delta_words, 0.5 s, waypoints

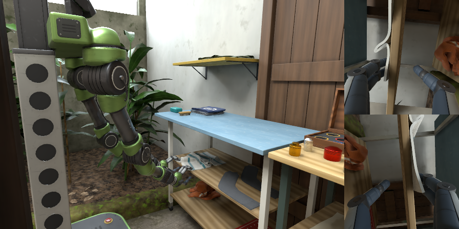R 114 626 1283, 73 -4 68, -3 -100 -2, 51, tips 0 -34 146, 12 34 147, -12 34 147. L 43 625 1436, 95 -4 32, 3 100 1, 50, tips 0 34 146, 12 -34 147, -12 -33 146. Base. Camera 1073, 0 18 98, 100 0 0

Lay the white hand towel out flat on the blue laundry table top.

R left 17 down 1 near 10 tipleft 1 close 4t500500500i500495499m500495500 L left 27 near 16 tipaway 0 close 2t500500500i500504500m500503499 B500500500
